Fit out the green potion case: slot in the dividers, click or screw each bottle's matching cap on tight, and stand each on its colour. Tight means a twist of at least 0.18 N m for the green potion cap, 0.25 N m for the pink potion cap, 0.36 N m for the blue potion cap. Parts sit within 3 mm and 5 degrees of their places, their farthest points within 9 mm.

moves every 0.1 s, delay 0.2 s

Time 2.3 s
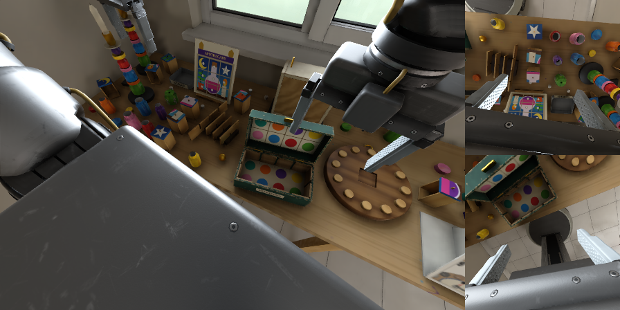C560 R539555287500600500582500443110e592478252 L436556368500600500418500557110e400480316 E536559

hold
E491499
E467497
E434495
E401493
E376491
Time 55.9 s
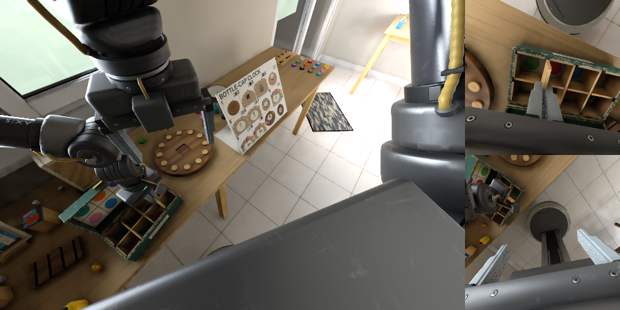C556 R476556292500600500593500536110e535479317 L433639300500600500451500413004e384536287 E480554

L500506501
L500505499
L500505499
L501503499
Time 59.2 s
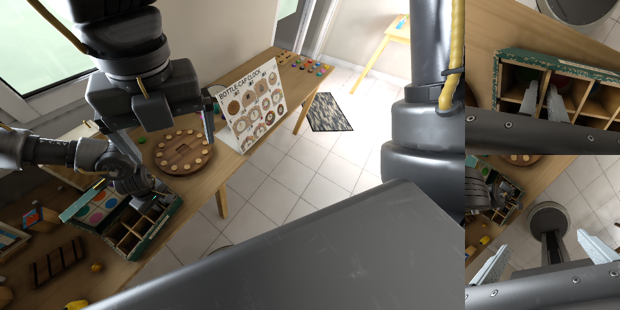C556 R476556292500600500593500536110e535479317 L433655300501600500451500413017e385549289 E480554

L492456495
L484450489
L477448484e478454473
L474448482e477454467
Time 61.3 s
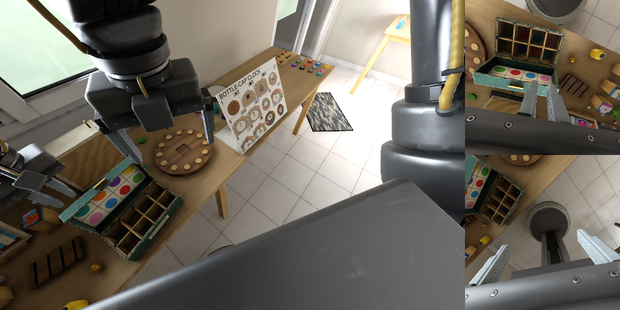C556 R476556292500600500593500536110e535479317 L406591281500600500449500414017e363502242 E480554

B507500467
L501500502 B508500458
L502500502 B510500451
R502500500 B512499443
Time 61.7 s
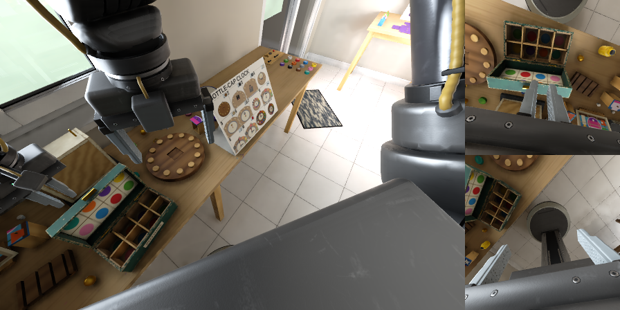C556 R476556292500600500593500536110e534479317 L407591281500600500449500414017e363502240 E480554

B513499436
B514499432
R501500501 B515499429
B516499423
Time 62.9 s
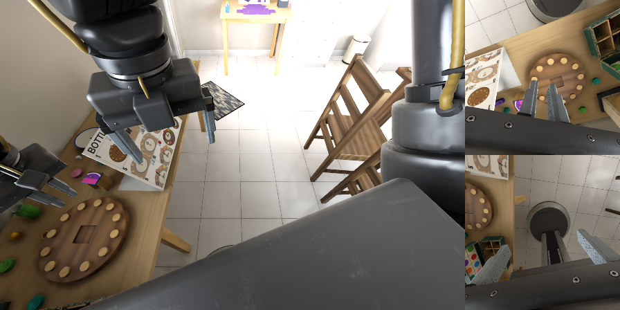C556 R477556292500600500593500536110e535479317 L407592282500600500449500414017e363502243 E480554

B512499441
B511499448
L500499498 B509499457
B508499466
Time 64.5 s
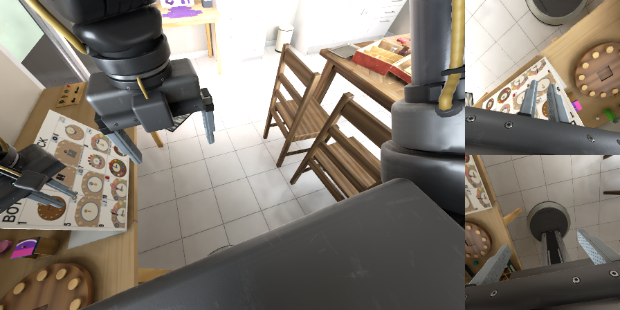C556 R476556292500600500593500536110e535479317 L407591281500600500449500414017e363502242 E480554

hold
L495497507501498501503
L488494515503495501505
L479490526505491502500
L472488535507487503506
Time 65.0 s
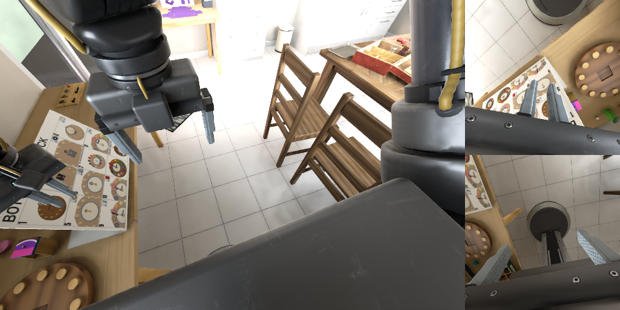C556 R476556292500600500593500536110e535479317 L406591282500600500450500414017e363502242 E480554

L465485543510484504500e501498499
L461484548513483505504e501498499
L458483549514483505500e500500501
L455484548514483505504e500502503
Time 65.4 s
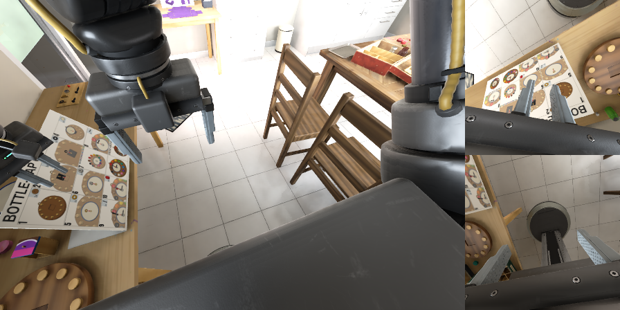C556 R476556292500600500593500536110e535479317 L393586298494599511467509406031e363502241 E480554

L452487546514483504500e499504503
L449490543514482504505
L445494537513482504500
L442499529512483503504
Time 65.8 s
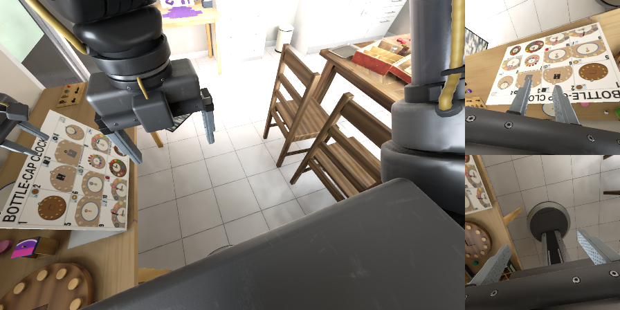C556 R476556292500600500593500536110e535479317 L374580316484595527489525404040e362504243 E480554

L439507519511483502500
L437514508509483502504
L438521497507483501500
L442525489505483500505
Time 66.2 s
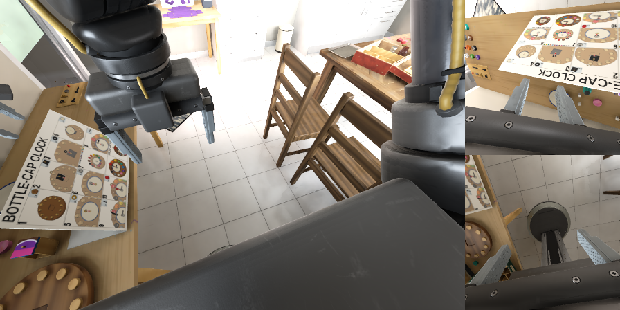C556 R476556292500600500593500536110e535479317 L354580326475590535509538408044e360509243 E480554

L447530480503483498500e483530485
L451534474502482496504e484529484
L456537468501483495500
L461538464499483494500
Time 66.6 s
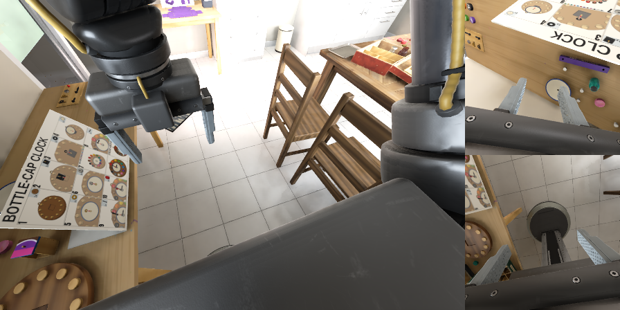C556 R476556292500600500593500536110e535479317 L330589322467588534530544415053e354519238 E480554

L468540460497483492500e490526485
L473540459497483490500e491526487
L478542457496483489500e493523488
L482543455495483488500e494522490
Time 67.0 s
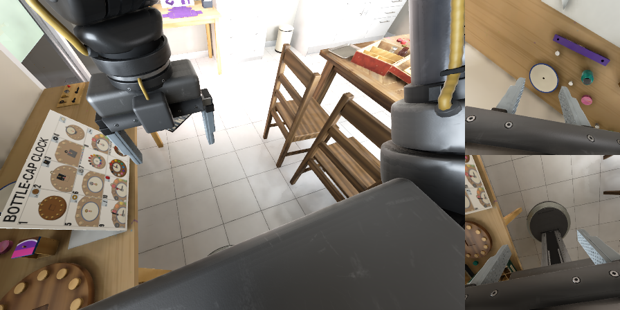C556 R476556292500600500593500536110e535479317 L315605307468591525553539425057e349529232 E480554

L486544454494483487500e496521493
L489544453494482487500
L492544454495482488500
L494544454495483488500
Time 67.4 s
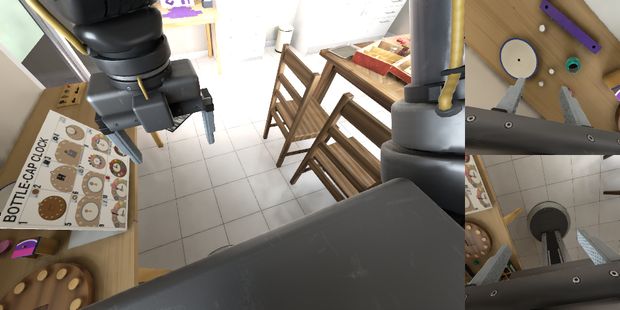C556 R476556292500600500593500536110e535479317 L307623289480597512575523439057e347538228 E480554

L495540460496485490500
L497534467496487492500
L498524476497490495500
L499516484498493497500
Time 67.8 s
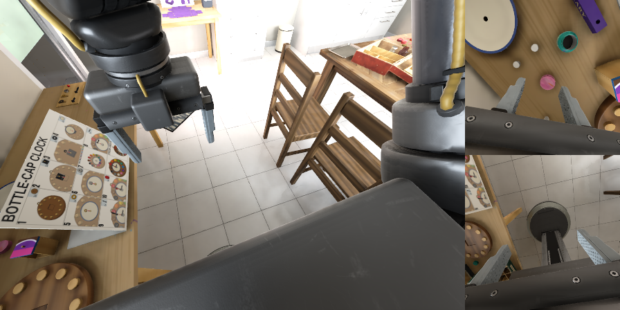C556 R476556292500600500593500536110e535479317 L305640271495600503590506457057e346547226 E480554

L500507492
hold
L500500500
L500500500
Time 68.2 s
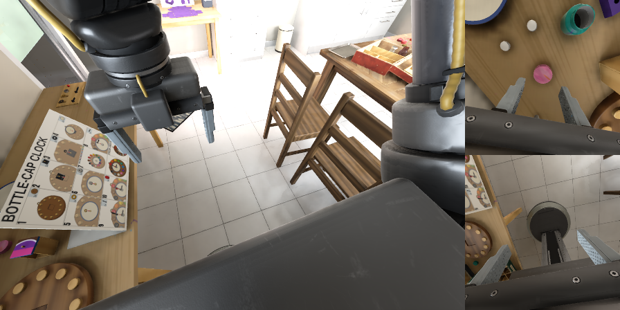C556 R476556292500600500593500536110e535479317 L304647264500600500594500467057e346551226 E480554

hold
L500503500
L501510500
L501518501500500499500
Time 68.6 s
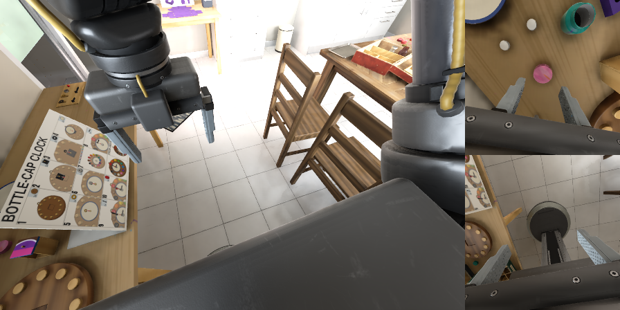C556 R476556292500600500593500536110e535479317 L304648264500600500594500467057e346552226 E480554

L500525501
L500528501
L501527500
L501521500
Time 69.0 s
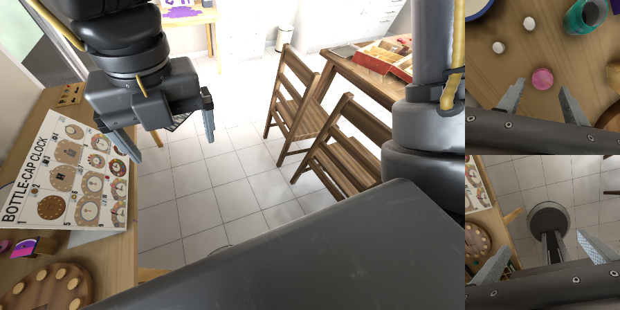C556 R476556292500600500593500536110e535479317 L304655264501600500594499467057e346556229 E480554

L500514500
L500507500
hold
L500500500
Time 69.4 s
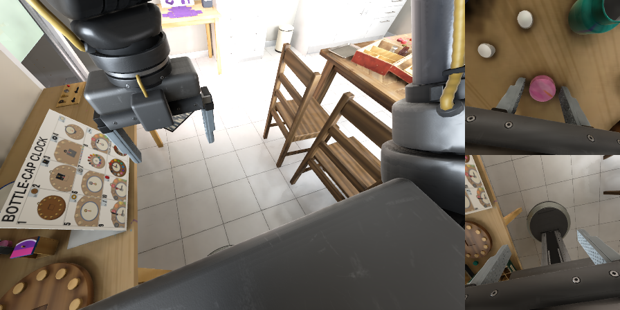C556 R476556292500600500593500536110e535479317 L304663264501600500594499467057e348562232 E480554

hold
L500499500501500500460
L500500500501500500460
L500500500500500500460
L501500500500500500460
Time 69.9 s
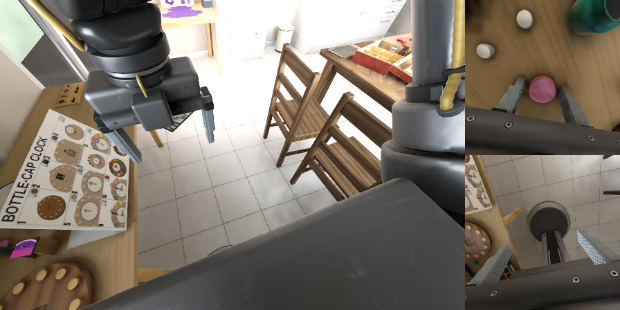C556 R476556292500600500593500536110e535479317 L304664264501600500594500467050e348562232 E480554

L500500500500500500490
L500500500500500500490
L500500500500500500490
hold
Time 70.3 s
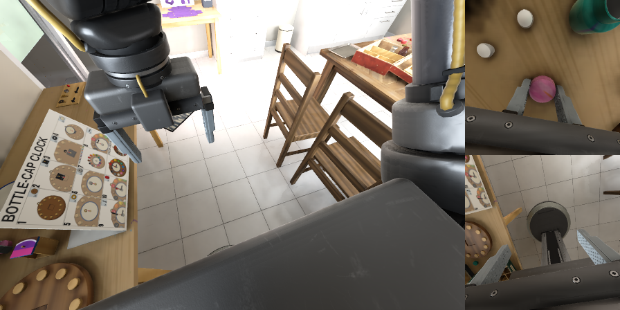C556 R476556292500600500593500536110e535479317 L304664264501600501594500467039e348562232 E480554

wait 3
L500490500
L500479500
L501465501
L501455504500499501500
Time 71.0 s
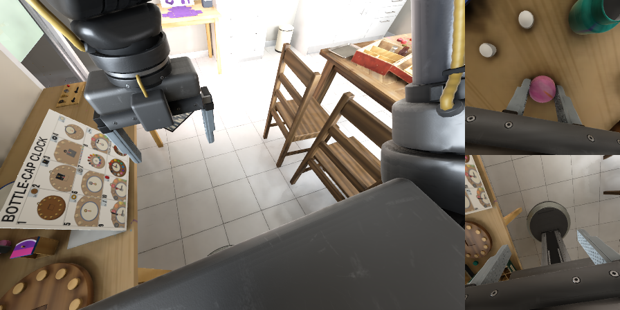C556 R476556292500600500593500536110e535479317 L304661264500600501594500467039e348561231 E480554

L502446513501495503500
L503443521502492504500
L504442529503490505500
L505444532504489506500
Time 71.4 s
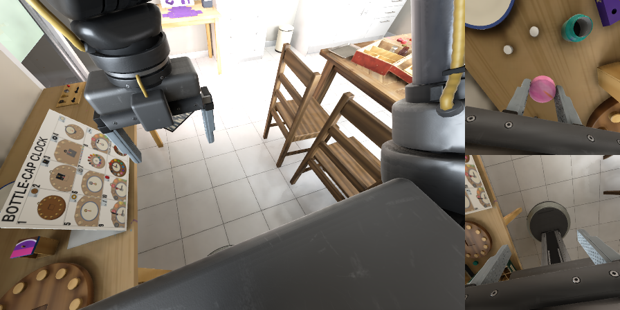C556 R476556292500600500593500536110e535479317 L305640269497600502596504473039e346548225 E480554

L507445533505488507500
L509445534506488507500e503474505
L512446534506489506500e505470509
L516447534506489505500e507468510
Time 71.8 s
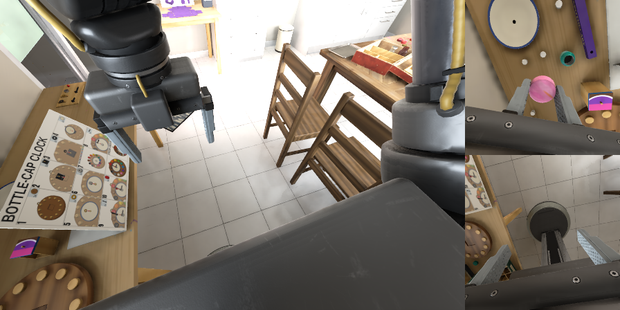C556 R476556292500600500593500536110e535479317 L306620280488599507598513487039e346541225 E480554

L523450533506489503500e509467510
L529453533507489502500e510468511
L536457531506489500500e512468512
L543461529506489498500e513469514
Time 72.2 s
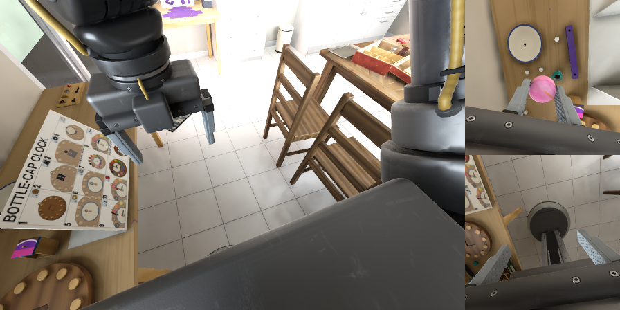C556 R476556292500600500593500536110e535479317 L313600294480597513598519504039e348529228 E480554

L548466527504489496500e516468515
L553470526503488495500e518469517
L557476523502488494500e518472518
L560481519501489493500e519475518
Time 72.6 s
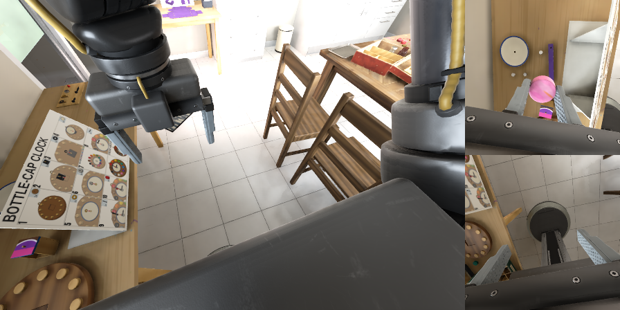C556 R476556292500600500593500536110e535479317 L331584306480597517597516520039e354516234 E480554

L562489513499489492500e518479517
L564496507498489492500e518481517
L566505501496488492500e514488517
L565512495495488492500e510497517
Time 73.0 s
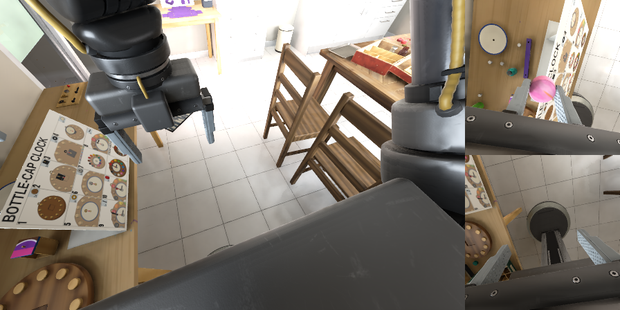C556 R476556292500600500593500536110e535479317 L355578313486598515593507536039e361505241 E480554

L562520489494488492500e508500516
L557525484493489493500e508499514
L551526482494490494500e507501513
L543524483495491495500
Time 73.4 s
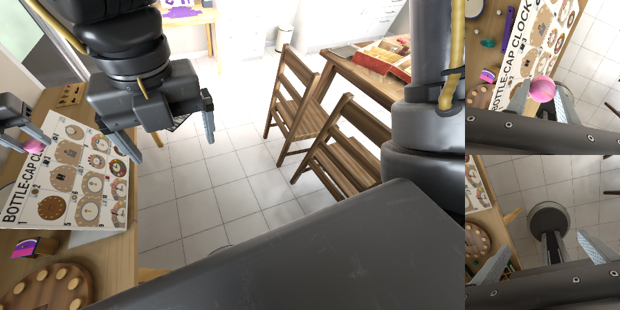C556 R476556292500600500593500536110e535479317 L380583311494600507586502551039e366502248 E480554

L532518488497493497500
L520512492498495498500
L510506496
hold
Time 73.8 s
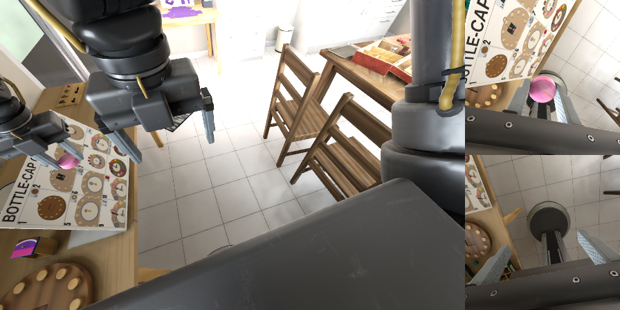C556 R476556292500600500593500536110e535479317 L396592305499600500580501561039e368504254 E480554

hold
L500500500
hold
R500498500 L500498500
R500491500e500491500 L500491500e501491501
R500483500e500482500 L500482500e501482501
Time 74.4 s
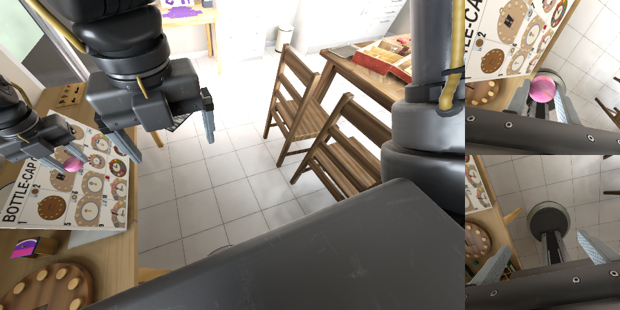C556 R476556292500600500593500536110e535479317 L397592305500600500579500561039e368504254 E480554

R501475499e500476500 L500475500e501476500
R501472499e501475498 L501472499e501475499
R500474500e501476498 L501475500e501476500
R500477500e500477499 L500477500e501477500
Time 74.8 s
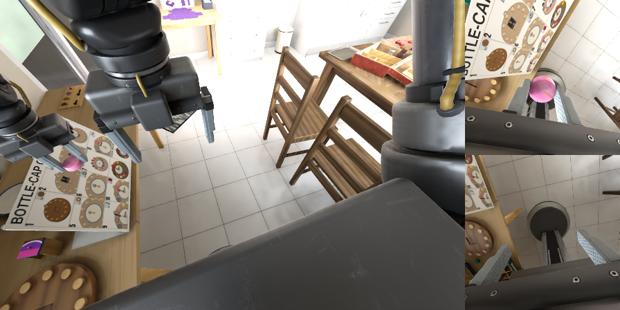C556 R476555292500600500593500536110e535479317 L397592305500600500579500561039e368504254 E480554

R500481500e499479501 L499481500e500480501
R500486500e498482504 L500485500e499483502
hold
hold
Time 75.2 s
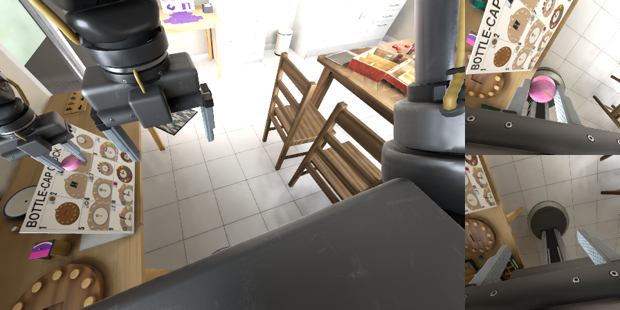C556 R476555292500600500593500536110e535478316 L397591305500600500579500561039e368503254 E480554

hold
hold
R500499500
hold
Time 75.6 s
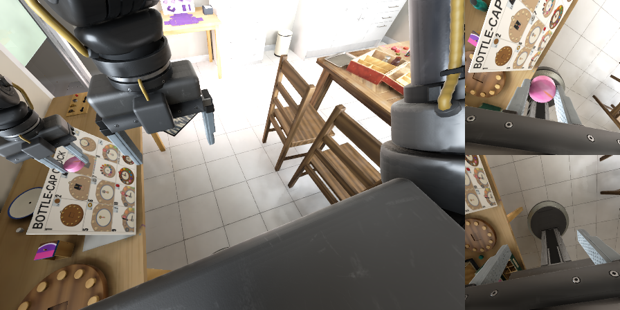C556 R476556292500600500593500536110e535479317 L397593305500600500579500561039e368504254 E480554

B500500502
B499500507
B498500515
B497500522
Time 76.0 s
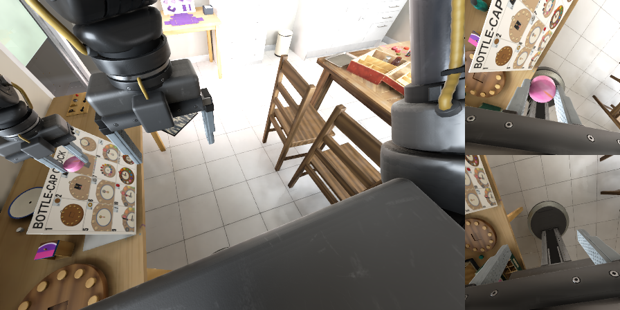C556 R476556292500600500593500536110e535479317 L397592305500600500579500561039e368504254 E480554

R499499498 L499500498 B496500529
B494500535
B493500541
L500499499 B493500547
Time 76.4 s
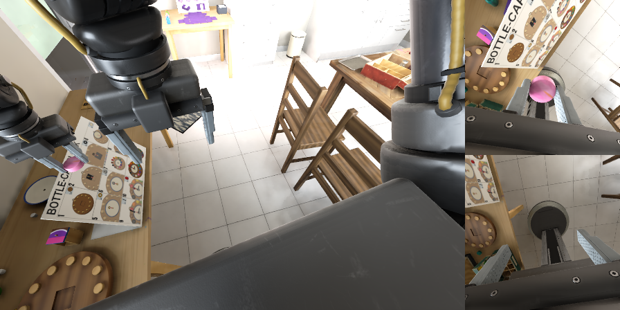C556 R476556292500600500593500536110e535479317 L397593305500600500579500561039e368504254 E480554

B493500553
B492500559
L499500499 B491499562
B490499567
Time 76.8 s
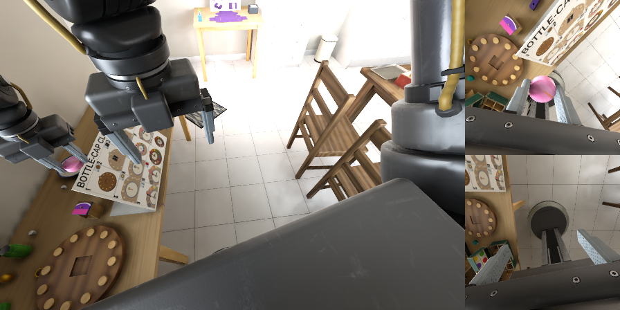C556 R476556292500600500593500536110e537479317 L397592305500600500579500561039e368504257 E480554

B489499571
B489499574
R500500499 B488499577
B488499579
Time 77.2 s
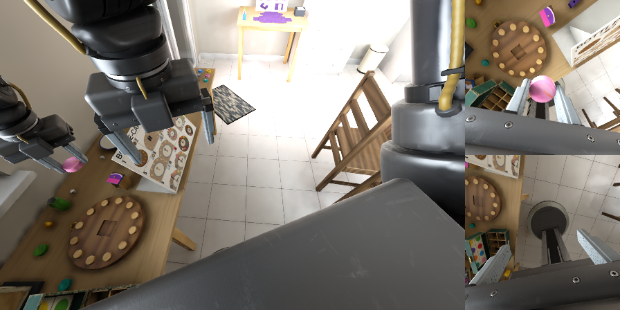C556 R476556292500600500593500536110e535479317 L397593305500600500579500561039e368504254 E480554

B488499582
B488499584
B487499584
B487499584
